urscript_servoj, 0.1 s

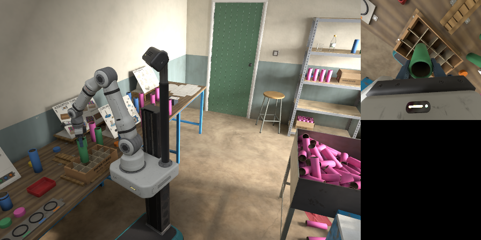R joints 76 12 127 0 41 -43, 155 -379 248, 0 0 -100, -54 -84 0, 53. Torso joints 590. Base. Camera 837 917 1057, -73 -53 -43, -59 81 1
servoj([1.3251, 0.2034, 2.2177, -0.0030, 0.7191, -0.7504])
rq_move(132)
set_torso([0.590])
set_base([0.000, 0.000, 0.0000])

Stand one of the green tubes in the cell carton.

servoj([1.3280, 0.2106, 2.2191, -0.0017, 0.7108, -0.7545])
rq_move(137)
set_base([0.000, 0.000, -0.0001])
